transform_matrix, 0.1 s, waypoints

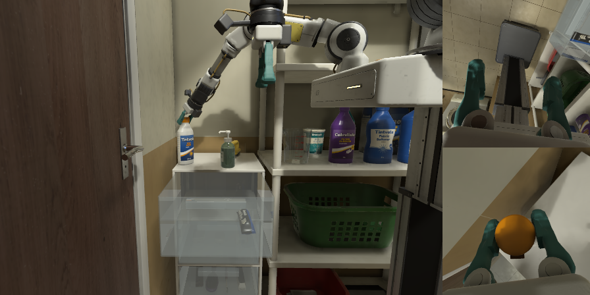R 602 -515 413, 54 -40 -74, -59 -81 0, 36. L 340 97 525, 0 0 -100, 0 -100 0, 72. Camera 418 594 471, 2 -99 -16, -100 -2 0
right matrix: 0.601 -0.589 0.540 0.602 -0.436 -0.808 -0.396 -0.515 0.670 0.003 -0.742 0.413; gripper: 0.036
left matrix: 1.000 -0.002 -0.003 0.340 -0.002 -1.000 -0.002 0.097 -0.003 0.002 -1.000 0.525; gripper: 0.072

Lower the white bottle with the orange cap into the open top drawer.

right matrix: 0.598 -0.588 0.544 0.600 -0.438 -0.808 -0.393 -0.514 0.671 -0.003 -0.741 0.420; gripper: 0.000
left matrix: 1.000 0.001 -0.001 0.340 0.001 -1.000 0.001 0.096 -0.001 -0.001 -1.000 0.525
